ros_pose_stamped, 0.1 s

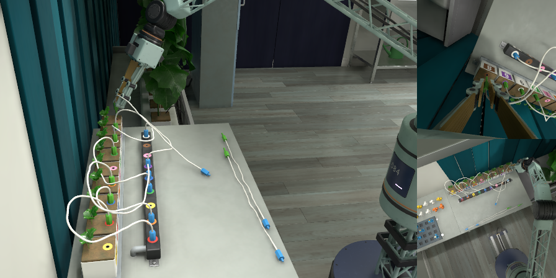R 1086 -348 972, 47 18 -86, -34 94 1, 15. Base. Camera 1007 1041 1583, -16 -86 -49, -99 16 4
pose: {position: {x: 1.0861, y: -0.3479, z: 0.9720}, orientation: {x: -0.167, y: 0.951, z: 0.052, w: 0.256}}
gripper: {position: 0.0146}
base: {forward: 0.0000, left: 0.0000, turn_left: 0.000}

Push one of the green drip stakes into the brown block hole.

pose: {position: {x: 1.0861, y: -0.3479, z: 0.9610}, orientation: {x: -0.168, y: 0.950, z: 0.049, w: 0.260}}
gripper: {position: 0.0000}
base: {forward: -0.0001, left: 0.0000, turn_left: 0.000}
